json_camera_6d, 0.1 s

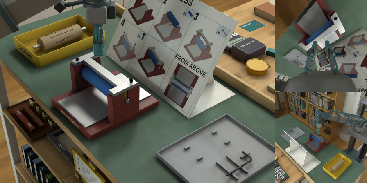R -104 -120 1208, -1 80 60, -5 -60 80, 24. Base. Camera 832, 0 -80 -60
{"arm": {"position": [-0.104, -0.120, 1.208], "rotation": [-0.999, 0.020, -0.044, -0.047, -0.602, 0.797], "gripper": 0.024}, "base": [0.000, 0.000, 0.000]}

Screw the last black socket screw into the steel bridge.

{"arm": {"position": [-0.088, -0.113, 1.198], "rotation": [-0.851, 0.316, -0.420, -0.526, -0.512, 0.679], "gripper": 0.024}, "base": [0.000, 0.000, 0.000]}
